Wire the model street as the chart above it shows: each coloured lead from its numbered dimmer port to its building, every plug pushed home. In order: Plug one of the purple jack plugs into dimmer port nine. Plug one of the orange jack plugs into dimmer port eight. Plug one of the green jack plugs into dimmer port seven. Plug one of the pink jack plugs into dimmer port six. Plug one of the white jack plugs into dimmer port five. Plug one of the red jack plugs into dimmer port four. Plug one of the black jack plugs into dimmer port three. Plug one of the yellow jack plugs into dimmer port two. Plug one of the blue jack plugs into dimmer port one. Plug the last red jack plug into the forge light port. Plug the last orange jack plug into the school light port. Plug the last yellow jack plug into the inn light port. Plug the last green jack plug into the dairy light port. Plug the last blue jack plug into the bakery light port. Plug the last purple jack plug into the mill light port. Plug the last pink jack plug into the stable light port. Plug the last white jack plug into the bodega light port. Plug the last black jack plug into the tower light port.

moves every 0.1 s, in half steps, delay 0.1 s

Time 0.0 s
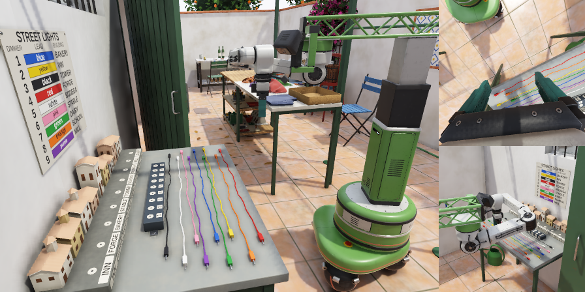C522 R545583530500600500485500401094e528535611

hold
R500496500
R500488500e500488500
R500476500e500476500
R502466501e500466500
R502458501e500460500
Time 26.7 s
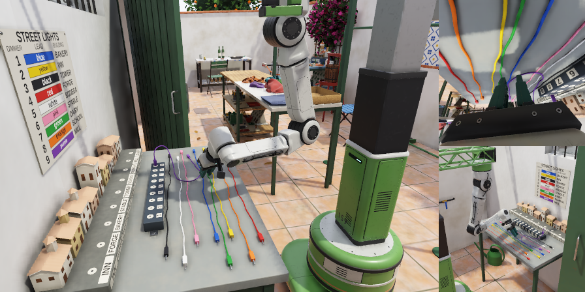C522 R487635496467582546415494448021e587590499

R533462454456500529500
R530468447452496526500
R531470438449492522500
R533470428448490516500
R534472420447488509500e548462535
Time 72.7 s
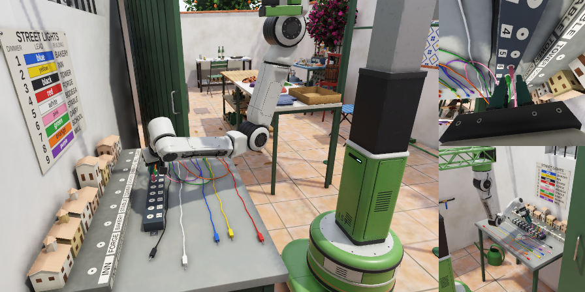C522 R438618479468583545415495448021e531591485

R539430429452504514500
R545452414447500511500
R549472403444498505500
R554490396443496499500
R554502392442494495500
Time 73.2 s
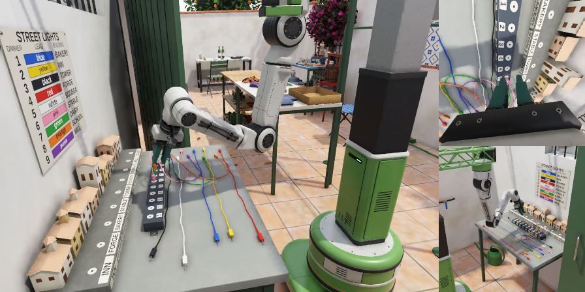C522 R450604458460592505416466458021e539593486

R552512392443492487500
R552520392446492480500
R548528397450492476500
R545534402451494471500
R540542410452494467500
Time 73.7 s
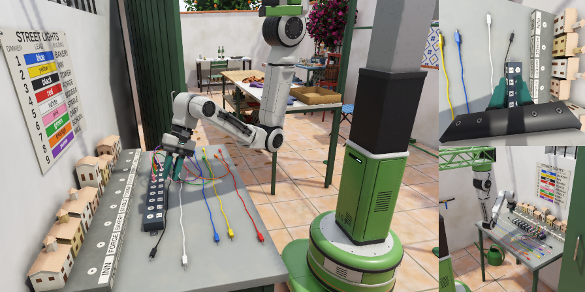C522 R463608430475588459413462470021e546594488

R535548415454496463500
R530554424457498460500
R525558431461500458500
R519562440465502459500
R514564451470504462500
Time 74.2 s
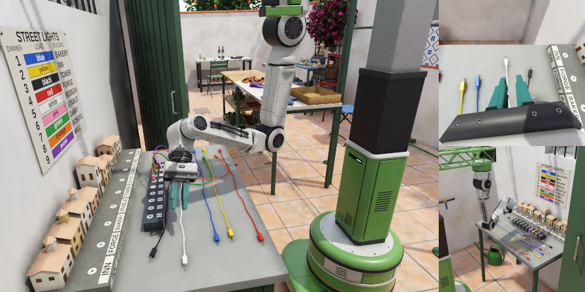C522 R472622410505569428403485479021e544594488

R510560462479504471500
R506550473487504484500
R504530485495502493500
R501512496
hold
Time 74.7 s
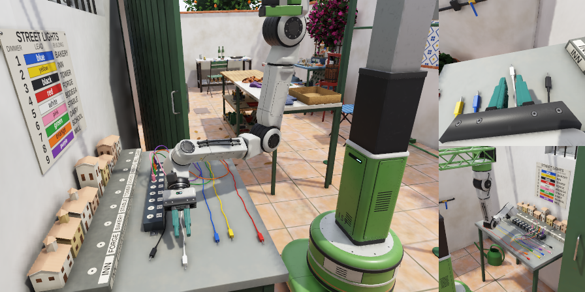C522 R474634402514557419402500482021e542594487

hold
R503504483
R507508467
R508514460
R506516463
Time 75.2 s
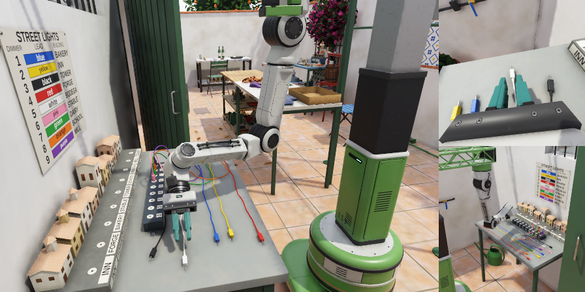C522 R474635397514557419402500482021e540593486

R505520471
R504520477
R502520486
R503518491
hold
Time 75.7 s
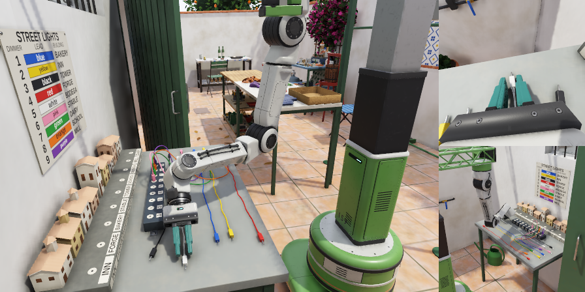C522 R475640391514557419402500482021e538593484

R500502498
hold
hold
R502500502500500500479
hold
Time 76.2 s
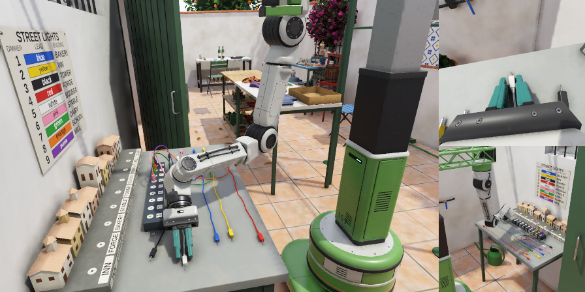C522 R476642391514557419402500482021e538593484

R500500500
hold
hold
hold
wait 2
R489468508505500507500
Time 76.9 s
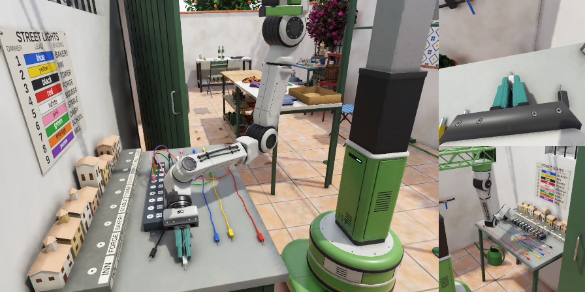C522 R476642391514557419402500483011e538593484

R478436516510498515500
R471418523519498527500
R466418530528498538500
R460418539535498541500
R451420548539500540500
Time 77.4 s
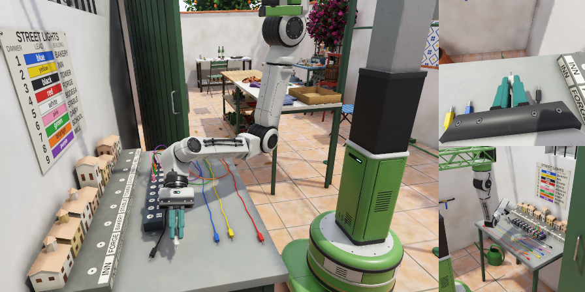C522 R469625396500572430404481479011e539593484

R445428561541502538500
R443438574544504535500
R439452587546504533500e469492495
R437462597549506529500
R438472607550508522500
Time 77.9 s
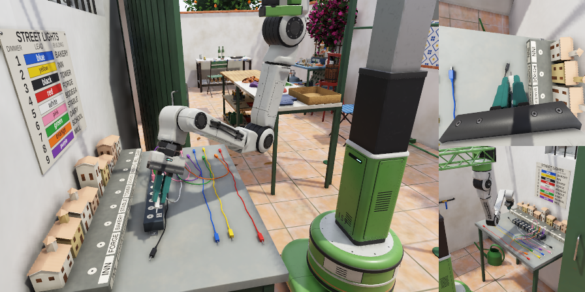C522 R456609413475587458413461471011e534592482

R445482612552508518500
R452490617553508512500
R458494620554506508500
R463502621555504501500
R469514620556504495500
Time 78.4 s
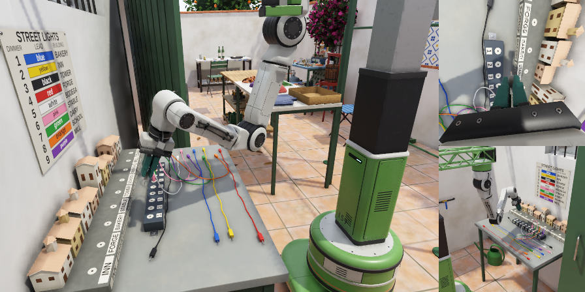C522 R441604446460591507416467457011e526589482

R478532613555502491500
R486550600553498488500
R496562574542496487500
R499564547529496489500
R502558526515498494500
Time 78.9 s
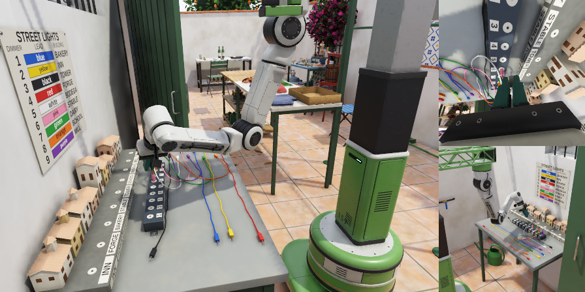C522 R436616470468583545415495448011e525589484

R502548514508500497500
R505540507
R505532503
R502518502
hold
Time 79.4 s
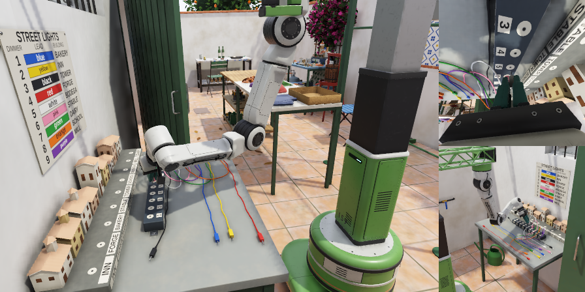C522 R437627473470581550415500448011e527590485

hold
hold
R502504498
R502506498
R502508498
R500508500
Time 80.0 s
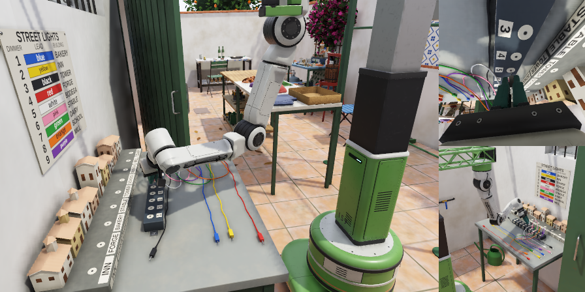C522 R437628473470581550415500448011e527590485

R500508500
R500508500
hold
R500504500
hold
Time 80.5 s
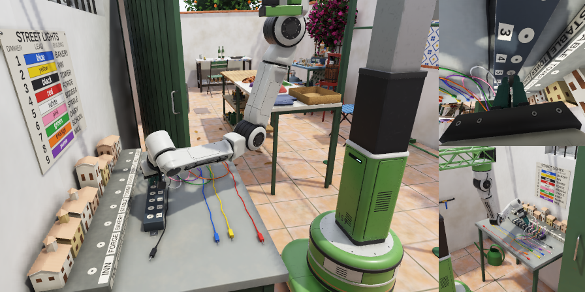C522 R437630473469581550415500448011e527590485

hold
R502512500
R502520498
R502524498
R502524498
hold
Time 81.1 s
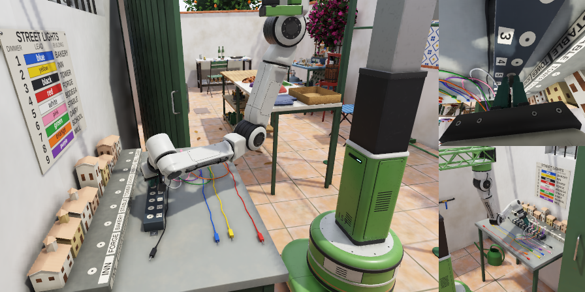C522 R437632473469580551415500448011e528590484

hold
R502508500
R500500500
hold
hold
R502500500498498500510
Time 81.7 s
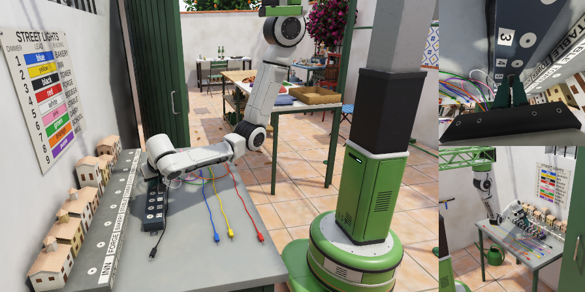C522 R437632473469581550415500448011e528590485

hold
hold
hold
hold
hold
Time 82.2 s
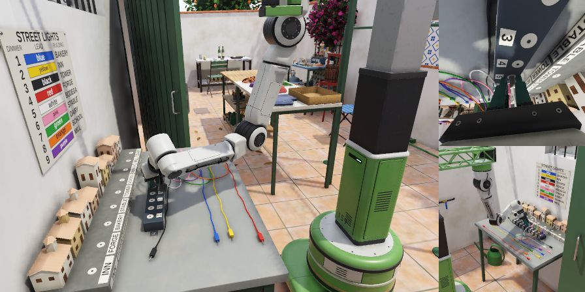C522 R437632473469581549415500447021e528590485

R502498498
R511498482
R525500464
R544502448
R562502444
R583508452
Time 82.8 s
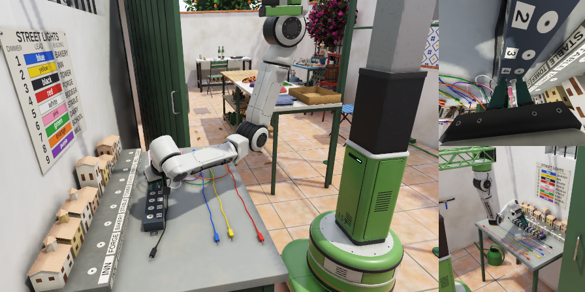C522 R444632465469581549415499447021e532591483

R598514464
R607520475
R610520480
R611514482
R610508480
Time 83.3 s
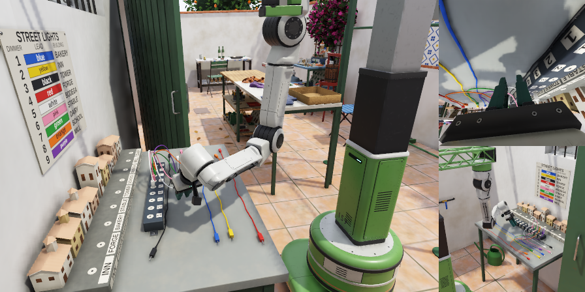C522 R468636457469581549415499447021e547594486

R608502481
R602494480498504500500
R577478477485512505500
R549462478469520511500e548496510
R533458480460522515500
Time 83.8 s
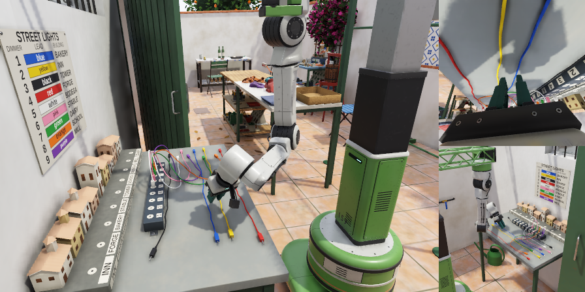C522 R496634451469584544413493452021e565595491

R531460481454522515500
R533464480450518516500
R537466478450514514500
R541468475447508511500
R542470473446504507500
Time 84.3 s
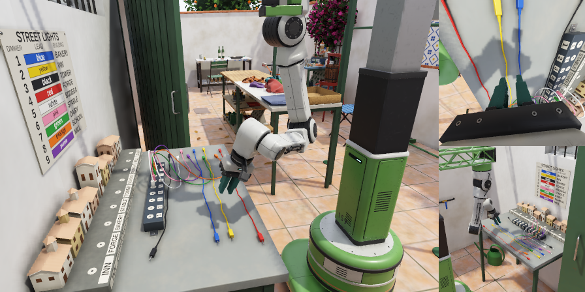C522 R505625446463592514409467474021e581592497

R546476472445498501500
R548484468447494496500
R547492466448488490500e558464547
R543502465449486484500e538470545
R537512466452484479500e520482537
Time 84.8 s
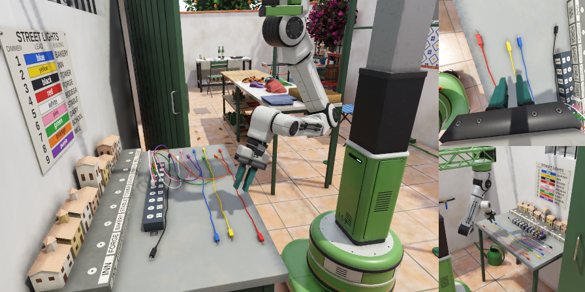C522 R518619437467587463408462492021e603581510

R531520467453482475500e500494528
R525526468457482470500e481506519
R519530469460480466500
R514534471464480463500
R512536474468482463500
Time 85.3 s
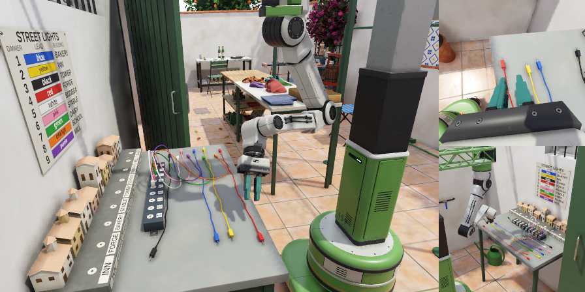C522 R525626428496570428402483488021e598582514

R510538472477488469500
R506540473487492482500
R503528483494496491500
hold
hold
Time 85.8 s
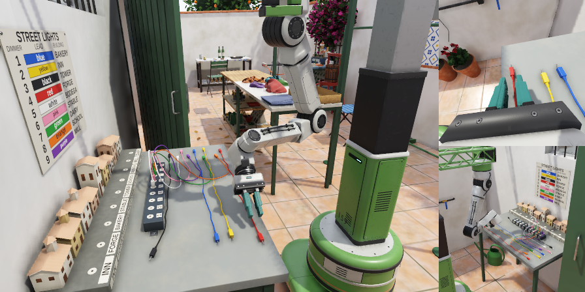C522 R527634422515557419402500482021e591586511

hold
R503504483
R506508465
R508514460
R506516463
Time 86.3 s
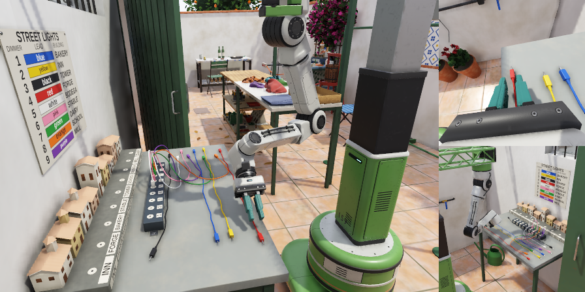C522 R528635418515557419402500482021e589587510

R505520471
R505520479
R504520485
R500518490
R501510496
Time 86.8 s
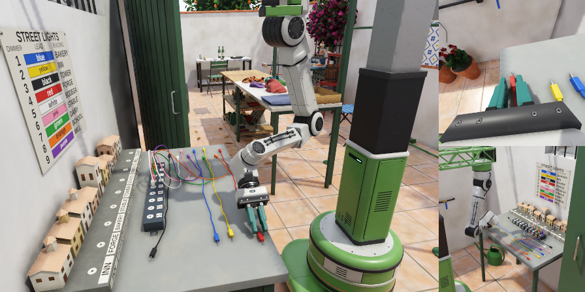C522 R529641411515557419402500482021e587589508

hold
R500500500
hold
hold
R500498500500498500500
R500498500500498500479
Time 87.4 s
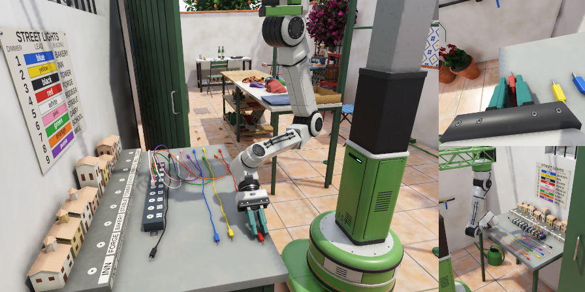C522 R529642411515557419402500481021e587589508

R500500500
hold
hold
hold
hold
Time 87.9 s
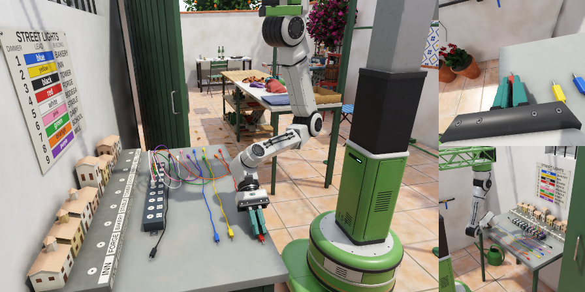C522 R529642411516557419402500481011e587589508

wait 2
R495468507503502508500
R488438516509504517500
R481424523519506529500
R468424527526508538500
R453426534531508542500
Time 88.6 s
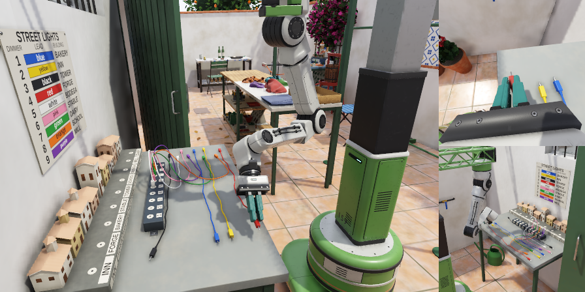C522 R525627416500568427403483484011e592586510

R442430540533510541500
R430438544537510541500
R420444547541508538500e452522481
R411452551544508532500e430528471
R403460554547506527500
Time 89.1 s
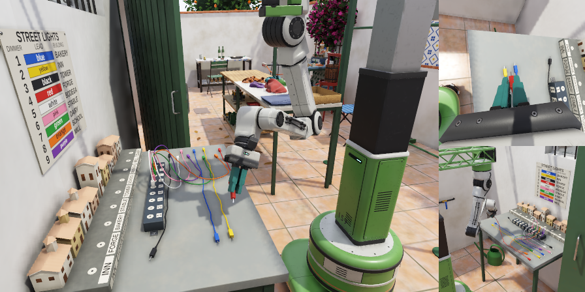C522 R505611428469583455412456480011e583590506

R399468555548504523500
R397474555550500520500
R396482557551498514500
R395490555550494510500
R395498555552490506500
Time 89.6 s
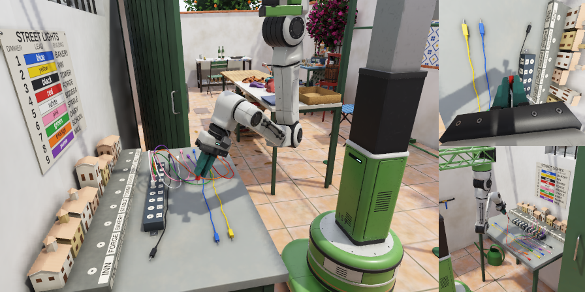C522 R481605441455589489420455461011e565595495

R397504555551486502500
R399514553548482498500
R403522552548478496500
R411534549546474495500
R420542543541470493500
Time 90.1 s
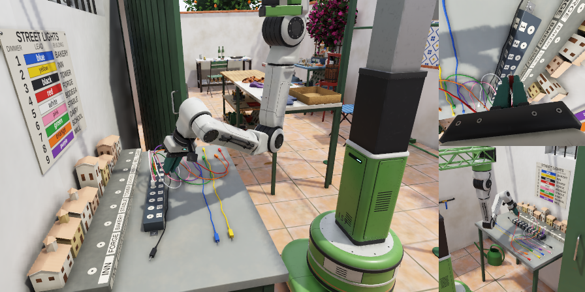C522 R454609455454586522429479433011e545594485

R435550535534472495500
R451552524524478496500
R470550515514486498500
R483546509
R492538503
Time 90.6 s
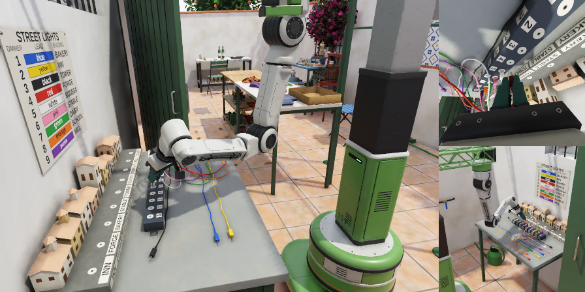C522 R440623462453581534442500418011e538593484

R496530501
R500518500
hold
hold
hold
R500504500
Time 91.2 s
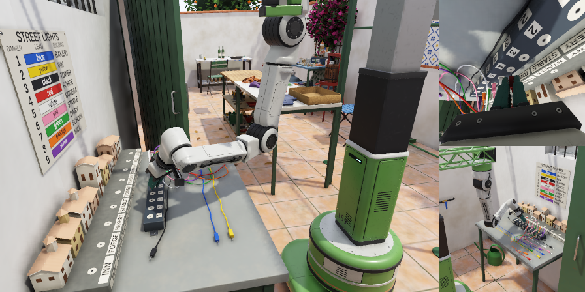C522 R440627462453582533442500418011e538593484

R500508500
R500510500
R500508500
R500508500
R500508500
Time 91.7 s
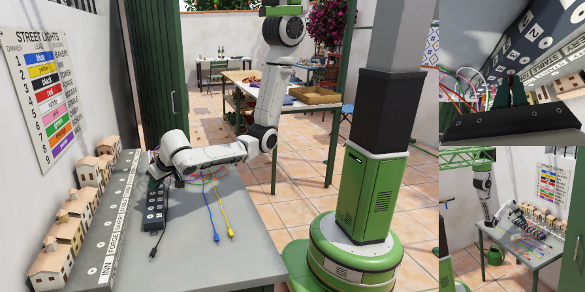C522 R440629462453582533442500418011e539593484

hold
hold
hold
R502512500
R502520500
R502524498
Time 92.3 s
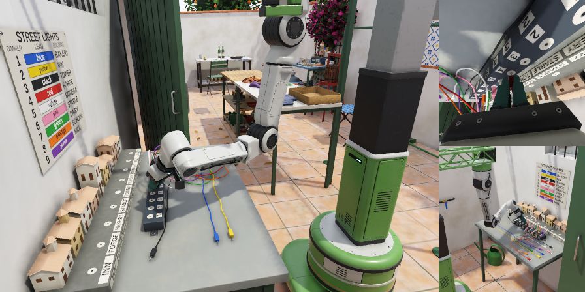C522 R440630462452581534442500418011e539593484

R502524498
R502522500
hold
R502508500
R502502500
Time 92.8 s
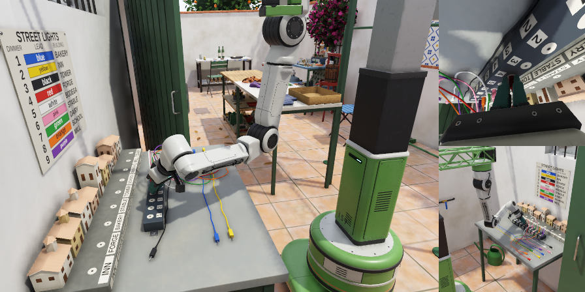C522 R440632462452581534442500418011e539593484

R502500500
hold
hold
R502500500500500498510
hold
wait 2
